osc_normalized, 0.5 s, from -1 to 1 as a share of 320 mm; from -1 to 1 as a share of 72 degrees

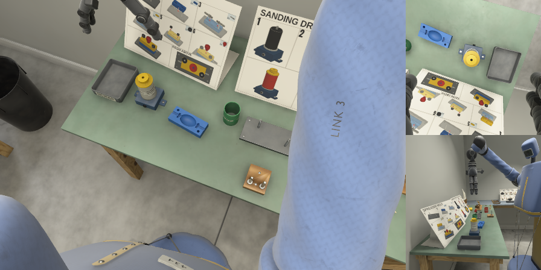R 657 220 358, 0 0 -100, 0 100 0, 152, tips 0 -92 177, 15 90 178, -15 90 178. Base. Camera 184 -104 901, 38 10 -92, 21 -98 -2

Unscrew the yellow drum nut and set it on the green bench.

[0.001, 0.003, -0.001, 0.000, 0.000, 0.000, -1.00, 0.000, 0.000, 0.000, 0.000, 0.000, 0.000, 0.000, 0.000, 0.000, -0.287, 0.186, 0.000]
